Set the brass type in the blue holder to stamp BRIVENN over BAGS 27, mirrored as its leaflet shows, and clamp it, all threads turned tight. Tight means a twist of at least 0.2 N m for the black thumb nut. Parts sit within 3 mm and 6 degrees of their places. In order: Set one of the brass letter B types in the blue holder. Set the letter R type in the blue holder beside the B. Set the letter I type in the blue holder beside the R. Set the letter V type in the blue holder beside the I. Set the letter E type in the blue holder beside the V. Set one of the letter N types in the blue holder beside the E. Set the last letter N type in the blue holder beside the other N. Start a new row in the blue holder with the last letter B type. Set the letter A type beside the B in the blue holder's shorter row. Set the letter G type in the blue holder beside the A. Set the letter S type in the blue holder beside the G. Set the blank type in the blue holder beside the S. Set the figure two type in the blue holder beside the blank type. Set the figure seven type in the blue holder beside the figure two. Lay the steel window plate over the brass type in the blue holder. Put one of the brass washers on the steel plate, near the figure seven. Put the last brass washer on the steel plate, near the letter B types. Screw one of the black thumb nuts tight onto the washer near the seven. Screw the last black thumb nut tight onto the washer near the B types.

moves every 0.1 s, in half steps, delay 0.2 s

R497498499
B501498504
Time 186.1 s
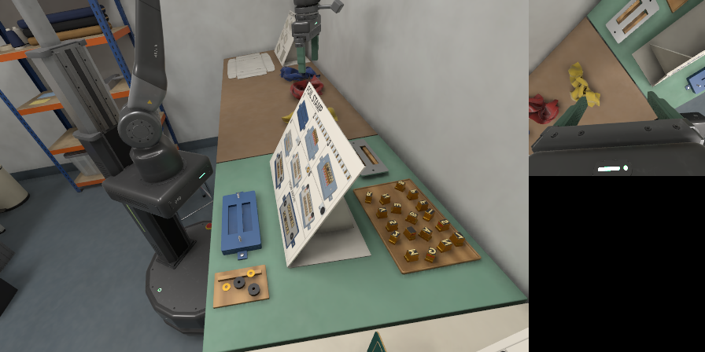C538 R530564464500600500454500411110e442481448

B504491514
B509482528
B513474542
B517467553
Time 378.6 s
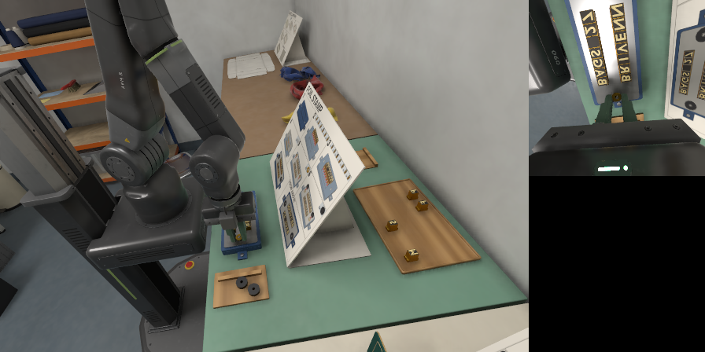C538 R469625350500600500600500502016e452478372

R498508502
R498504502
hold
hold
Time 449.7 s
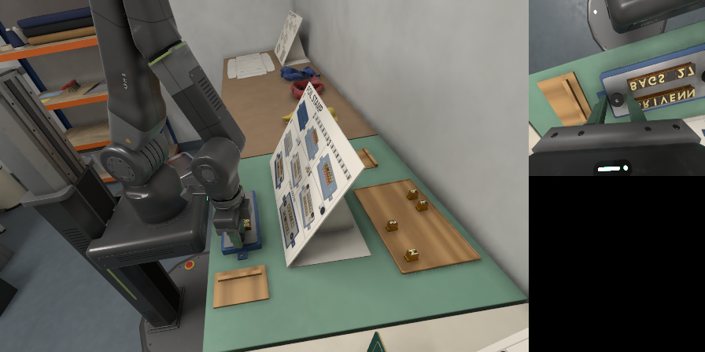C538 R469627351500600500510500600032e454479372

R500500500500496500500
R500500500500480500500
R498500502500460500500
R498500502500430500500
R500500500500404500500
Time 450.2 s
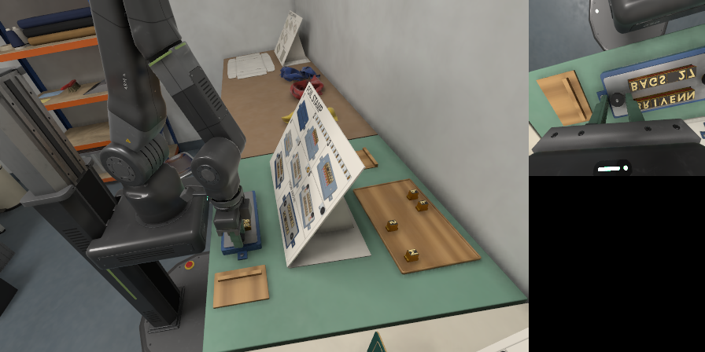C538 R469627351500600500503500600031e454479372

R500498500500390500500
R500498500500386500500
R498500502500386500500
R498500502500386500500
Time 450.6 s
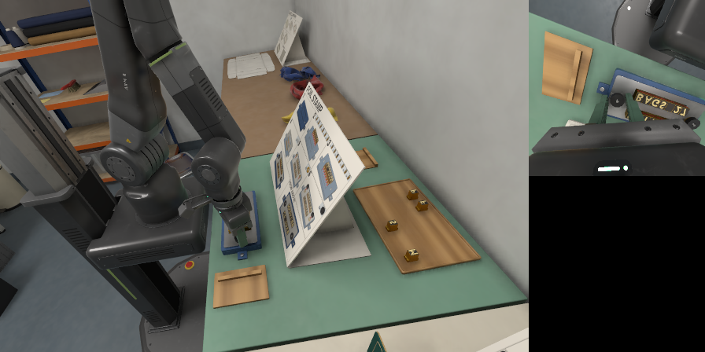C538 R469627351500600500441500581031e454479372

R500500500500386500500
R500498500500386500500
R500498500500386500500
R498500500500386500500
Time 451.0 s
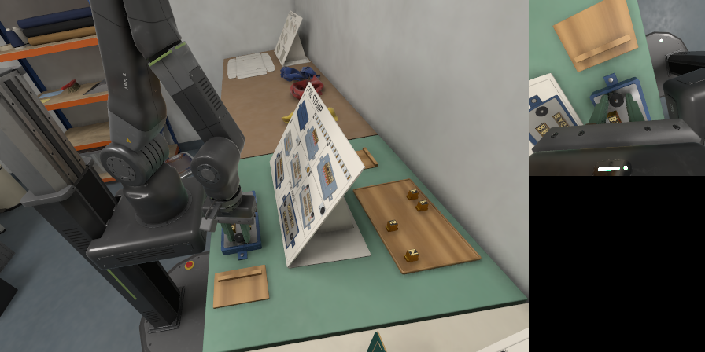C538 R469627351500600500400500508031e454479372

R500500500500386500500
R500500502500386500500
R500498502500386500500
R498500500500386500500
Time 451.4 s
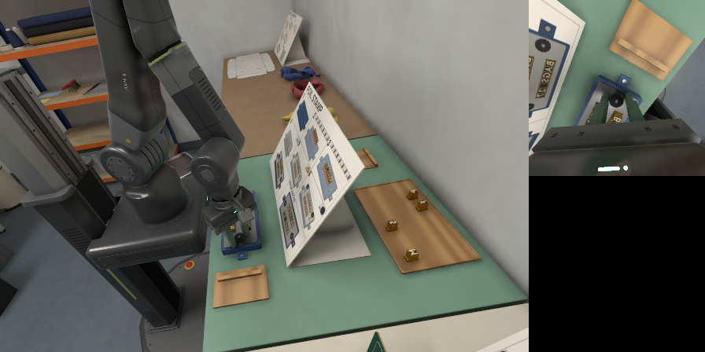C538 R469627351500600500430500429031e454479372

R498500500500386500500
R500500500500386500500
R500498502500386500500
R498498502498386500500
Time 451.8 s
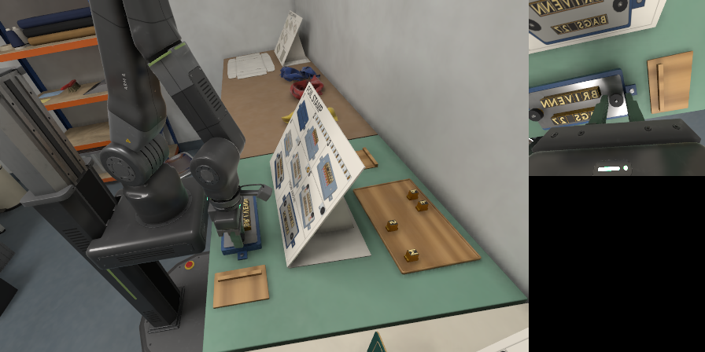C538 R469627351500600500508500400031e454479372

R498500500498386500500
R500500500500386500500
R500500500500386500500
R498498502500386500500
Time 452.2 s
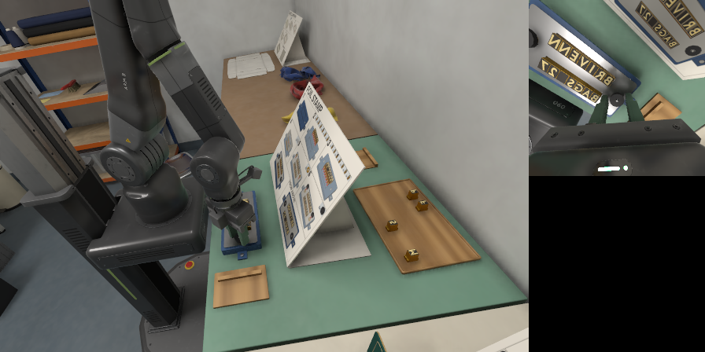C538 R469627351500600500581500442031e454479372

R498498502500388500500
R500500500500394500500
R500500500500418500500
R500500500500444500469
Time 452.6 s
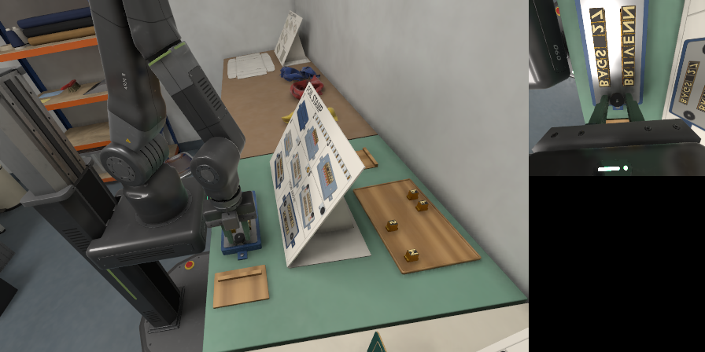C538 R469627351500600500597500523031e454479372

R498500500500472500500
hold
R500498502
R498498502500500500500
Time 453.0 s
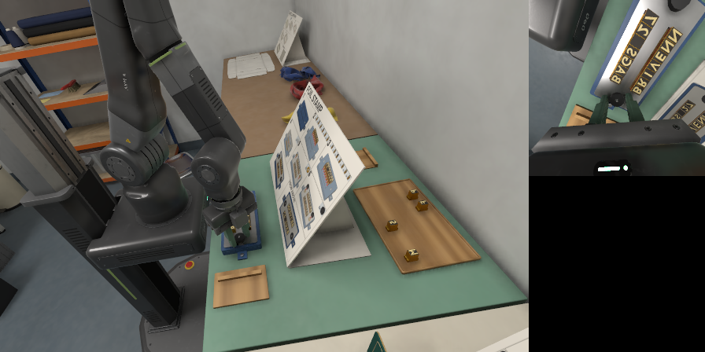C538 R469627351500600500577500564027e454479372

hold
R498498502500504500500
R498498502500518500500
R498498502500540500500
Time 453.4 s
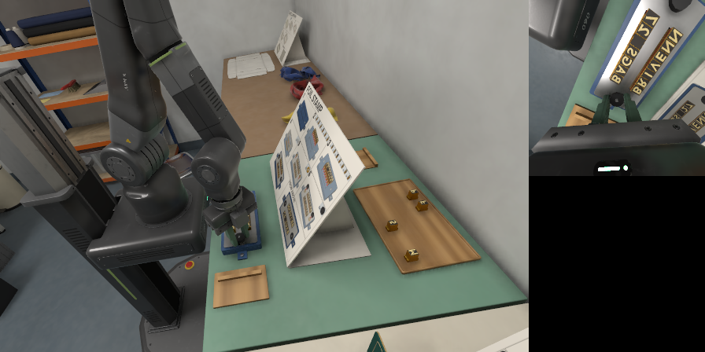C538 R469627351500600500577500564025e454479372

R498498502500570500500
R498498502500596500500
R498498502500610500500
R498498502500614500500
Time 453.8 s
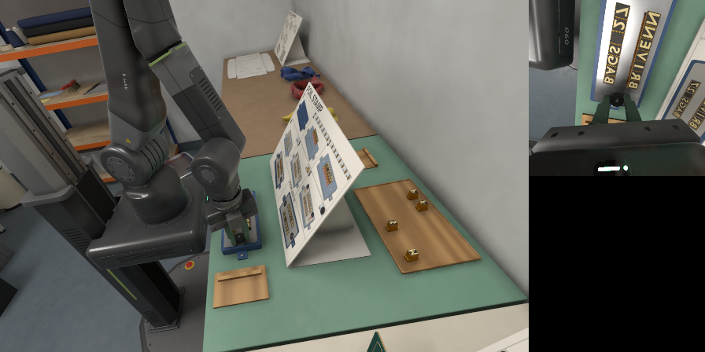C538 R469627351500600500596500529025e454479372

R500498502500614500500
R500498502500614500500
R500498502500614500500
R500498502500612500500
